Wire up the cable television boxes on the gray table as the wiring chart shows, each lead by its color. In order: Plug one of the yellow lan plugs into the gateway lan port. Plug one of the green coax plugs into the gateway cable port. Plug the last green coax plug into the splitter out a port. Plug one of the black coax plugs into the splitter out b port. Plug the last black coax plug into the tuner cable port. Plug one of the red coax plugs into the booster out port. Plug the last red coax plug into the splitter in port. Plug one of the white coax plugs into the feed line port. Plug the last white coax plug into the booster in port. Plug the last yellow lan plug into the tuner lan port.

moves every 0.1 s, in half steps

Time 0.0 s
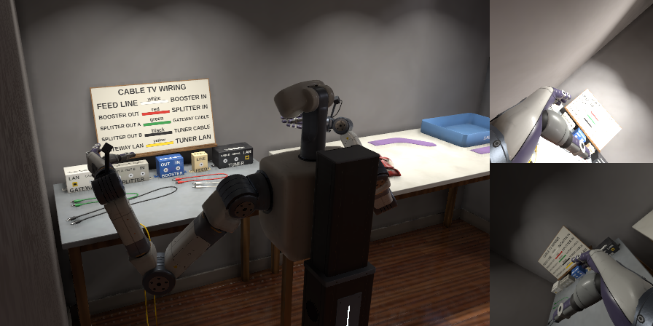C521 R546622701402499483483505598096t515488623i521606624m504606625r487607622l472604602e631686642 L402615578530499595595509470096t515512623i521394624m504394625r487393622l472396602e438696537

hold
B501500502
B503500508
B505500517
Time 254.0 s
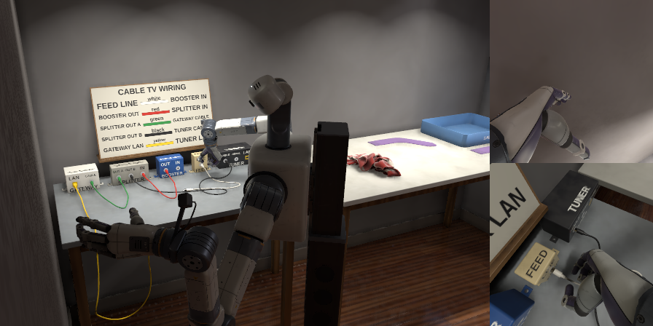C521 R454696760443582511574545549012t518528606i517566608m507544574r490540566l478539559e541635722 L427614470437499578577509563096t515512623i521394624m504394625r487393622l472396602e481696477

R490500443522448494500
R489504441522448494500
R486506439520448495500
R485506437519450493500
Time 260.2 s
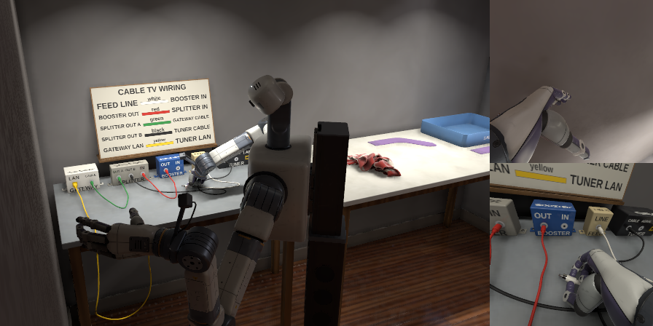C521 R437712727454589503507500600001t518534605i520557607m507544566r490540559l479540554e531639722 L427615470437499578577509563096t515512623i521394624m504394625r487393622l472396602e481696477

R498482504
R493466511497506502500t500507497i500492496m500500497l500501498
R490456522489522504500t500504499i500495498m500501498r499501499
R486456531481536507500t500503499
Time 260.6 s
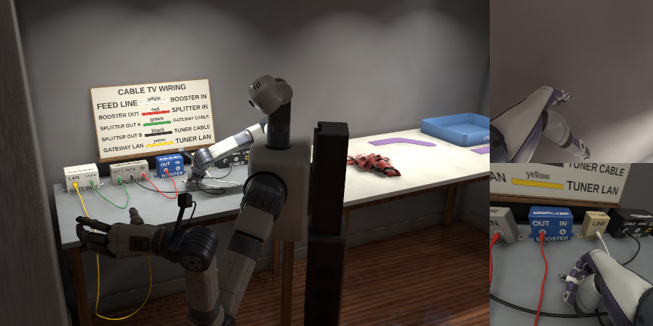C521 R436706729453588503513503599001t518535606i519557608m507544563r490541557l478541552e531638722 L427614470437499578577509563096t515512623i521394624m504394625r487393622l472396602e481696477

R483470535474544508500m500501500r499502500
R482482536473548509500m500500501
R483490538473550509500r500501500
R482494536473552509500
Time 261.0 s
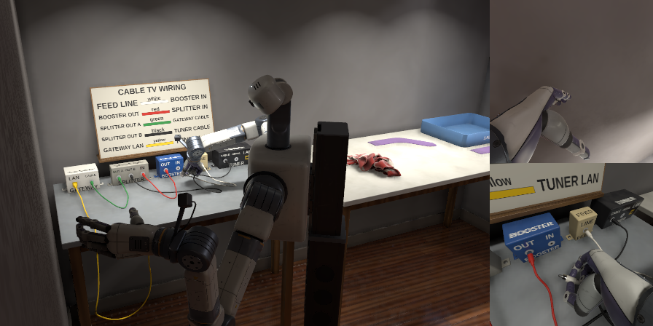C521 R432701737449586503544523587002t518534606i519557608m507545564r490542557l478541552e526638722 L427614470437499578577509563096t515512623i521394624m504394625r487393622l472396602e481696477

R483498535472552507500t500505498i500494497
R484500532473550506500t501506498i501493497
R484502532474548508500t501507497i501492496m500500499r500501499
R486506529477544509500t501508497
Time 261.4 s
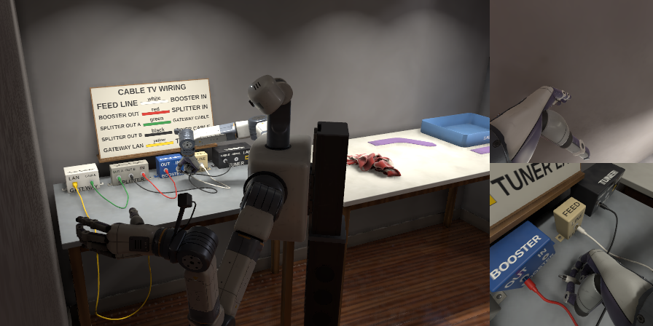C521 R429701744446584506570541559002t517534606i519557609m507545564r490543557l478541552e518639721 L427615470437499578577509563096t515512623i521394624m504394625r487393622l472396602e481696477

R489508525481536507500t501507497
R491508517486526504500t501506497i501493496
R495506512490520503500t501504498i501495497e485496497
R497504506495512503500
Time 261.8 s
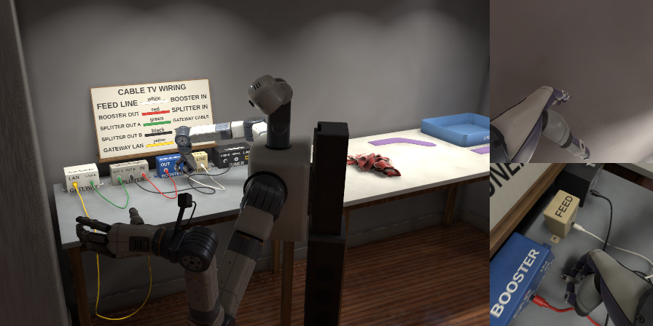C521 R427703748444583508578549538002t517534606i519557608m507545563r490543556l478541551e513639720 L427615470437499578577509563096t515512623i521394624m504394625r487393622l472396602e481696477

Rm500500501
Rr500499501
hold
hold
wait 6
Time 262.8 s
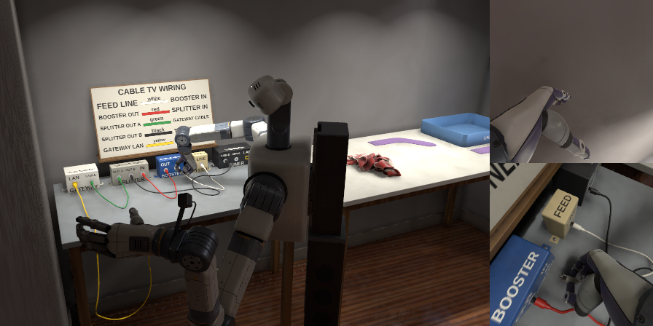C521 R427703748444582509579550536002t517534606i519557609m507545564r490542557l478541551e513639720 L427615470437499578577509563096t515512623i521394624m504394625r487393622l472396602e481696477

hold
R498500508500506500500t501505498i501494497l500500501
R495502515503510501500
R494502517504512500500r500501499l500501500
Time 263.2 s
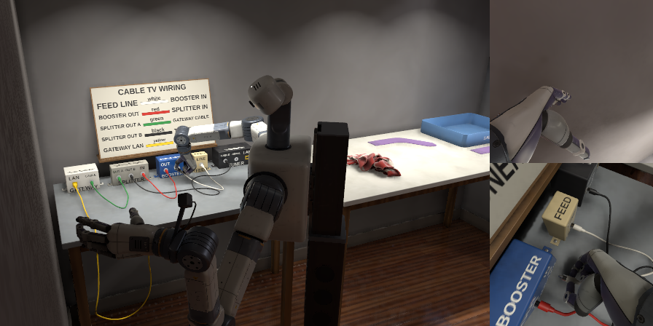C521 R426703750444582512580550533002t517534606i519557609m507545564r490542557l478541552e512639720 L427615470437499578577509563096t515512623i521394624m504394625r487393622l472396602e481696477

R494502517504512500500m500500499
R493502516503508501500
R494500513
R494500513
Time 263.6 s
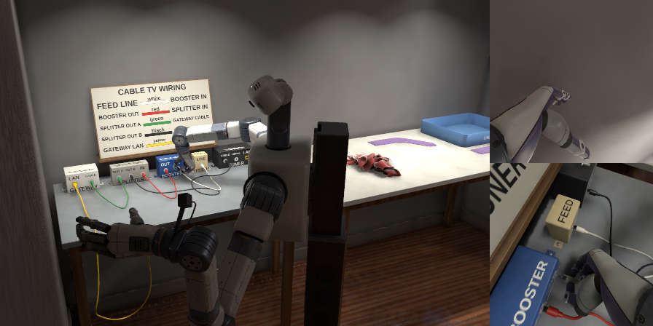C521 R425703754445582516582550530002t517534606i519557609m507545563r490543557l478542552e509639719 L427615470437499578577509563096t515512623i521394624m504394625r487393622l472396602e481696477

R495500512
R494500510
R496500509
R494500510
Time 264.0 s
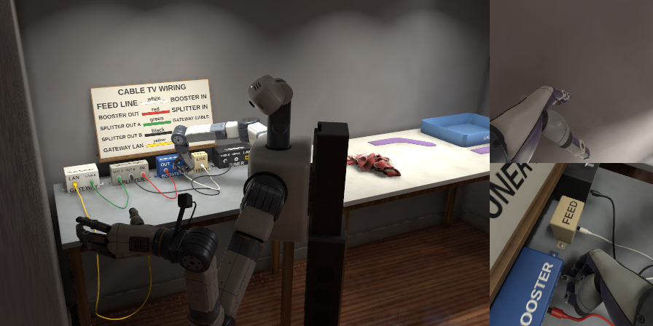C521 R424703756445582516582550530002t517534606i519557609m507545563r490543557l478542552e507640718 L427615470437499578577509563096t515512623i521394624m504394625r487393622l472396602e481696477

R494500510t501506497i501493496l500500499
Rt502507497i501492495
Rt502508497i501491495
Rt503509497i502490495
Rt503510496i502489494
hold
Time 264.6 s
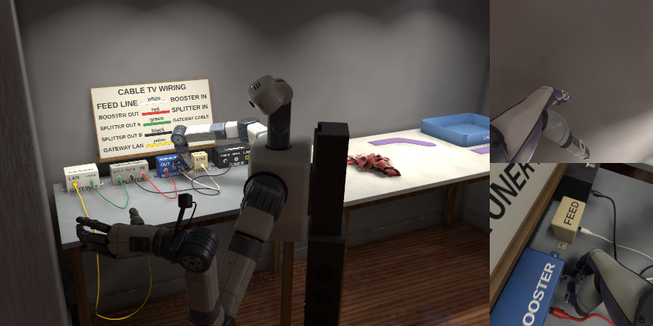C521 R424703756445582516582550530001t516535606i518557608m507545563r490543556l478542551e507640718 L427615470437499578577509563096t515512623i521394624m504394625r487393622l472396602e481696477

R498502508t503515492i503484490l501500501
R495500512t504519489i504481487
R495500515l501500500
R493500516t505519489i504481487
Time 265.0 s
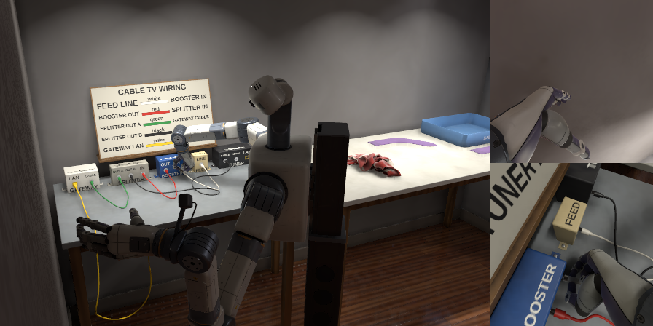C521 R423703757445582516582549530000t515536605i519557608m507545563r490543556l478542551e506640718 L427615470437498578577509563096t515512623i521394624m504394625r487393622l472396602e481696477

R493500516
R494500517
R494500517
R496500516
